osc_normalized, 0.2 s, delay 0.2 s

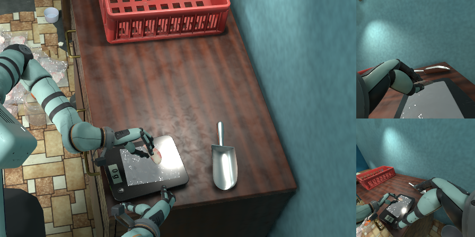R 424 -23 271, -19 76 -61, 97 23 -1, 81, tips 13 -10 103, 18 89 104, 3 90 105. L 495 211 71, 63 -33 -71, -77 -40 -50, 1, tips 13 -28 104, 19 -40 105, 4 -43 105. Camera 235 -596 1452, 21 54 -82, 97 -22 11

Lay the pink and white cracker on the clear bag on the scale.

[0.000, 0.000, 0.000, 0.000, 0.000, 0.000, -1.00, 0.000, 0.000, 0.000, 0.000, 0.000, 0.000, 0.000, 0.000, 0.000, 0.000, -0.006, -0.034, 0.000, 0.000, 0.000, 1.00, -0.003, 0.014, 0.006, 0.000, 0.000, 0.000, 0.000, 0.000, 0.000]
